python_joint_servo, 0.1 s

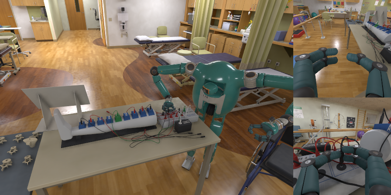R joints 47 81 -118 122 -92 -82 -129, 330 -292 100, 91 41 5, 41 -91 6, 2, tips 0 -11 129, 12 8 130, -12 9 131. L joints 77 100 -92 109 -141 -23 -43, 524 310 253, 69 -67 -28, -70 -72 -1, 19, tips 0 19 130, 12 -17 130, -12 -17 130. Torso joints 477. Base. Camera 1488 156 912, -76 -44 -49, -51 86 2
right.servo_j([0.827, 1.419, -2.056, 2.134, -1.612, -1.439, -2.253])
right.gripper.move(0.002)
right.move_thumb(0.000, -0.011, 0.129)
right.move_index(0.012, 0.008, 0.130)
right.move_middle(-0.012, 0.009, 0.131)
left.servo_j([1.336, 1.737, -1.610, 1.900, -2.459, -0.401, -0.744])
left.gripper.move(0.019)
left.move_thumb(0.000, 0.019, 0.130)
left.move_index(0.012, -0.017, 0.130)
left.move_middle(-0.012, -0.017, 0.130)
torso.move(0.477)
base.move(0.000, 0.000, 0.000)

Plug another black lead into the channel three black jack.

right.servo_j([0.824, 1.408, -2.052, 2.123, -1.607, -1.439, -2.253])
right.gripper.move(0.000)
right.move_thumb(0.000, 0.006, 0.117)
right.move_index(0.012, -0.006, 0.122)
right.move_middle(-0.012, -0.007, 0.121)
left.move_index(0.012, -0.018, 0.131)
left.move_middle(-0.012, -0.017, 0.131)
